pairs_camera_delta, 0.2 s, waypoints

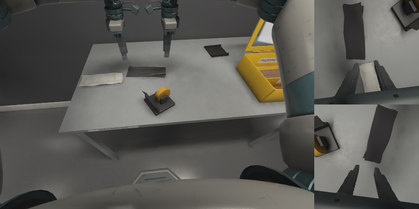R 47 -280 644, -1 55 84, -10 -83 54, 42. L -167 -264 632, -1 55 84, 10 83 -54, 42. Base. Head -6 54. Camera 1386, 0 -58 -82

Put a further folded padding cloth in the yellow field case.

R: position x=-1 y=+5 z=+7 rotation rx=-0.3 ry=+0.1 rz=+0.2 | L: position x=-2 y=+2 z=+8 rotation rx=-0.3 ry=+0.1 rz=+0.2
